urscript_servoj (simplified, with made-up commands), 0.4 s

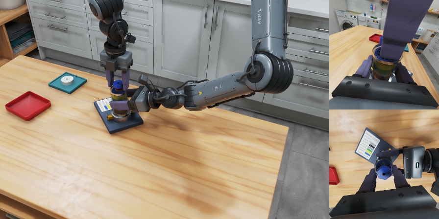R joints 80 8 -108 98 -73 -13 145, 369 4 167, 0 -1 -100, -58 82 -1, 46. L joints 29 39 -101 95 32 2 -140, 373 -1 100, 55 -79 -26, -82 -57 0, 60. Torso joints 629. Base. Camera 802 849 809, -47 -63 -63, -81 59 1
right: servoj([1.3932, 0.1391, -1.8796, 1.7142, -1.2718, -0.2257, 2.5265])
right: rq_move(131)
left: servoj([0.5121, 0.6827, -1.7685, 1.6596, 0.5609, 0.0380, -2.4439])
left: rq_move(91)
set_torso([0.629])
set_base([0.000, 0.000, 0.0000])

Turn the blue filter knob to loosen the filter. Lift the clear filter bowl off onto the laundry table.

right: rq_move(158)
left: rq_move(107)
set_base([0.000, 0.000, -0.0003])
